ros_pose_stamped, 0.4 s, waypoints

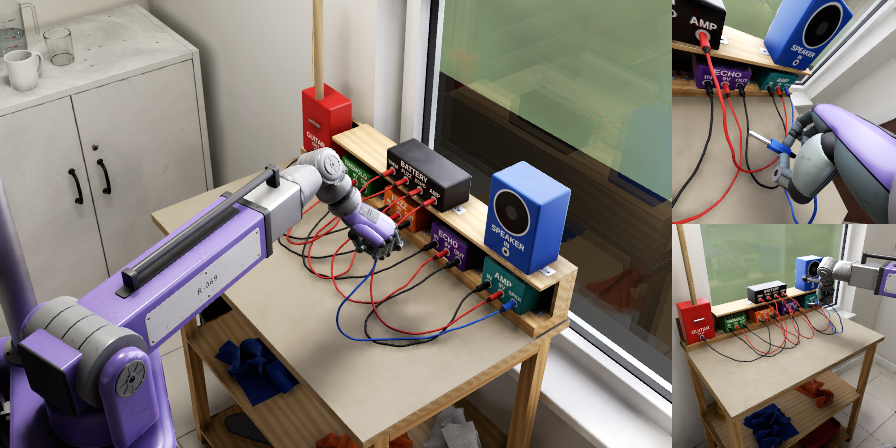R 590 307 984, 0 4 -100, 85 -52 -2, 0, tips 16 37 105, 20 57 103, 7 33 70, -8 29 64, -17 31 57. Base. Camera 146 -916 2053, 23 76 -61, 96 -29 0
pose: {position: {x: 0.5896, y: 0.3067, z: 0.9843}, orientation: {x: -0.873, y: -0.488, z: -0.008, w: 0.018}}
gripper: {position: 0.0000}
thumb: {thumb_x: 0.0163, thumb_y: 0.0368, thumb_z: 0.1049}
index: {index_x: 0.0197, index_y: 0.0574, index_z: 0.1030}
middle: {middle_x: 0.0067, middle_y: 0.0327, middle_z: 0.0703}
ring: {ring_x: -0.0075, ring_y: 0.0291, ring_z: 0.0645}
little: {little_x: -0.0169, little_y: 0.0308, little_z: 0.0571}
base: {forward: 0.0000, left: 0.0000, turn_left: 0.000}

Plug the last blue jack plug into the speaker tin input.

pose: {position: {x: 0.6501, y: 0.2518, z: 0.9928}, orientation: {x: -0.939, y: -0.343, z: -0.012, w: 0.014}}
thumb: {thumb_x: 0.0217, thumb_y: 0.0614, thumb_z: 0.0830}
index: {index_x: 0.0237, index_y: 0.0373, index_z: 0.0879}
middle: {middle_x: 0.0066, middle_y: 0.0326, middle_z: 0.0710}
ring: {ring_x: -0.0078, ring_y: 0.0293, ring_z: 0.0632}
little: {little_x: -0.0162, little_y: 0.0309, little_z: 0.0576}
base: {forward: 0.0001, left: 0.0002, turn_left: 0.000}
